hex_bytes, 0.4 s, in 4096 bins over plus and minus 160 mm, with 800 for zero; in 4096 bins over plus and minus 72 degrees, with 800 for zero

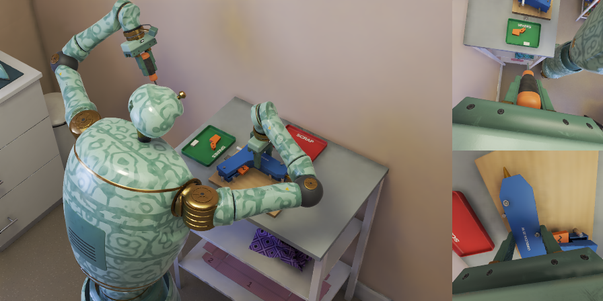R 119 1452 1431, 2 100 5, -65 5 -76, 49. L -267 1258 1671, 31 91 -28, -67 0 -74, 29. Base. Camera 1514, 0 70 71, 100 0 0

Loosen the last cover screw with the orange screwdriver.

7F47F87A57EA8017FDA45800800800800800800FFF800800800
